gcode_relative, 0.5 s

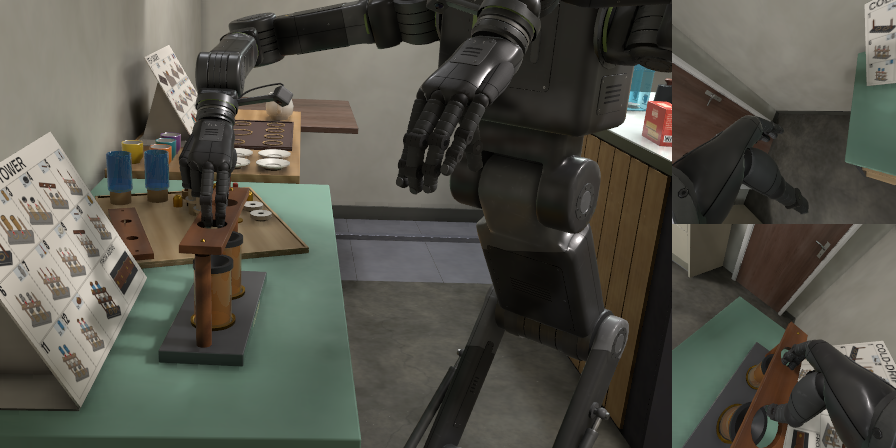R 471 -234 181, 1 0 -100, 73 68 1, 60, tips 14 10 124, 24 84 125, 6 84 125, -10 43 56, -22 41 51. L 512 200 344, 0 0 -100, -100 0 0, 96, tips 15 12 123, 21 -106 124, 4 -106 125, -13 -107 122, -28 -104 102. Base. Camera 1139 632 528, -70 -65 -31, -69 72 4

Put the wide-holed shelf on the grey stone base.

T1 G91 G1 X0.1 Y0.1 Z-7.3 A0.0 B0.0 C0.0 S45.5
T1 M100 (thumb) -2.7 -29.5 8.5
T1 M100 (index) 1.4 14.9 2.7
T1 M100 (middle) 1.0 15.6 4.0
